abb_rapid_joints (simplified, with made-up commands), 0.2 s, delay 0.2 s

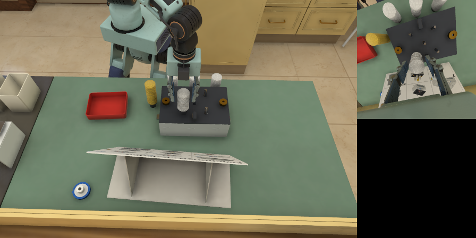R joints -11 36 57 98 -33 64 57, 335 388 196, 0 0 -100, -36 93 0, 58. Torso joints 348. Camera 838 583 858, -51 -22 -83, -39 92 0
MoveAbsJ [-11.0,36.1,56.9,98.3,-33.5,64.2,57.2], v10, fine, tool0;
g_MoveTo 57.6;
Set_torso [348.2];

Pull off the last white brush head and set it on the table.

g_MoveTo 27.6;
